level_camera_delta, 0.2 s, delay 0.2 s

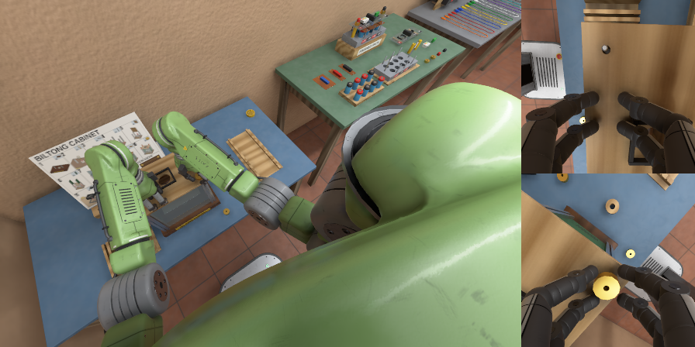R -224 657 346, 0 100 0, 96 0 -28, 20, tips 19 -18 146, 18 18 147, -18 18 147, -18 -18 147. L -358 661 261, -1 100 1, -57 -1 82, 20, tips 19 18 146, 18 -18 146, -18 -18 146, -18 18 146. Base. Camera 1675, 0 88 48, 100 0 0

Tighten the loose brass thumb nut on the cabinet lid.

R499500501500402500501t500500500m500500500r500500500 L501513498499500500506t500500500i500494502m500500501r500501501 B500500500
